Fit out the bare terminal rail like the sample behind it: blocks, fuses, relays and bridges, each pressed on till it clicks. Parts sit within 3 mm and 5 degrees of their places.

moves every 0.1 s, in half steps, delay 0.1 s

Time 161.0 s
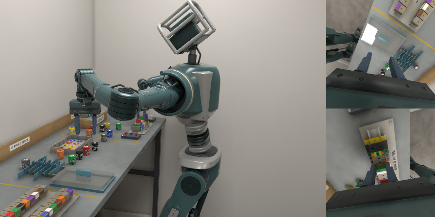C511 R473618740499600500598501482028e545544747 L432584553500600500400500491050e475540493

hold
R503524500e497498502
R503508500
R502502499
R502498499
hold
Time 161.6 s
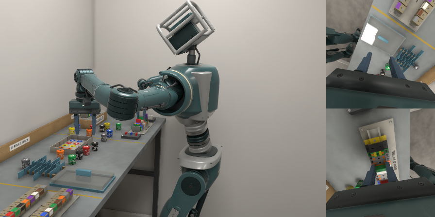C511 R473618740499600500598501482028e545543747 L431584554500600500400500491050e475540493

hold
R500498500500500500510
R500498500500500500507
hold
R500500500
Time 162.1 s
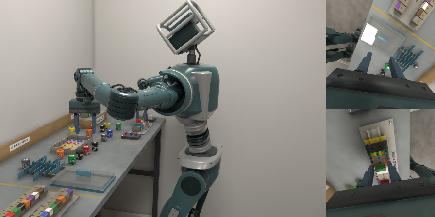C511 R473618740499600500598501482035e545543747 L432583554500600500400500491050e475540493

R501496502
R501474509
R501456526
R504462568
R507484610
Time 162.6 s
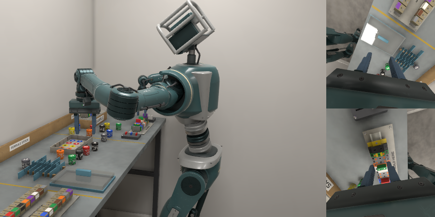C511 R473612744499600500598501482035e547542747 L432584554500600500400500491050e475540493

R508498634
R509502635
R507500632e462498498
R508504626
R505516597
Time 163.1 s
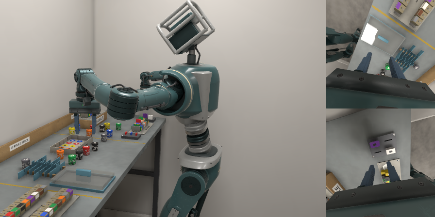C511 R475611777500600499598500482035e544542747 L432584554500600500400500491050e475540493

R504528558
R500522524
hold
R498500501
hold
hold
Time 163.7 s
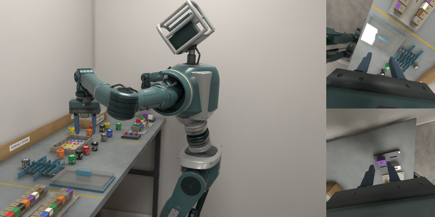C511 R476615788500600500598500482035e537544746 L432584554500600500400500491050e475540493

R503510498
R505520497
R506528498
R502530499
R500538500502500499500
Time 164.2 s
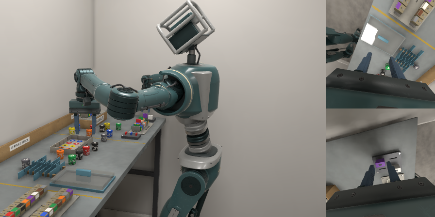C511 R477619788500600500598500482035e537545746 L432584554500600500400500491050e475540493

R498544501
R500532500
hold
R500500500
hold
R500500500500500500480
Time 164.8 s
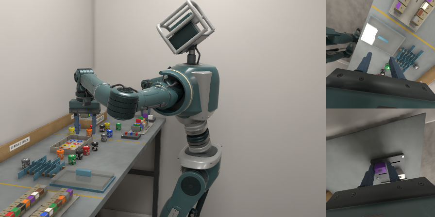C511 R477626788501600501598500482035e535548746 L432584554500600500400500491050e475540493

hold
hold
hold
R500496500
R500470500
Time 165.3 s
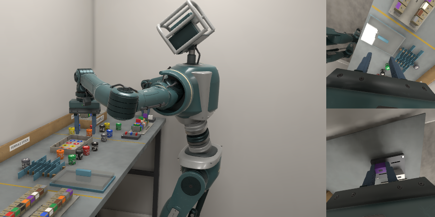C511 R477626788501600501598500482028e535548746 L432584554500600500400500491050e475540493

R499440496
R498414472498500501500
R496410442
R492436405
R490472378
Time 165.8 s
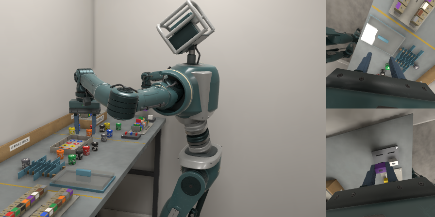C511 R476611782500600500598500482028e542542747 L432584554500600500400500491050e475540493

R488496364e522488499
R485502361e510492500
R487506363e497496500
R490514368
R492528405497500500500
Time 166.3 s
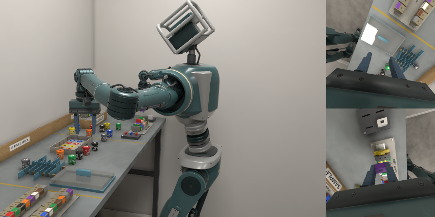C511 R473607749499600501598501482028e548540747 L432584554500600500400500491050e475540493

R495540447
R497530482
R500514493
hold
R500500500
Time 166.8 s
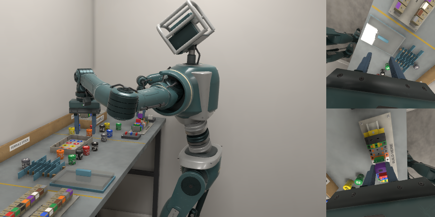C511 R472613735500600500598500482028e545541747 L432584554500600500400500491050e475540493

hold
R500504503
R501510502
R500512500
R500510500
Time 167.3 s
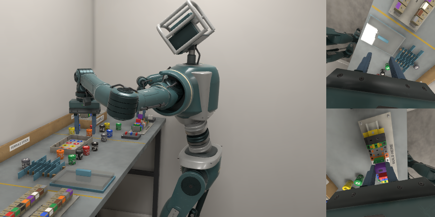C511 R472615735500600500598500482028e545541747 L432584554500600500400500491050e475540493

R500512500
R500516500
hold
hold
hold
R501520502
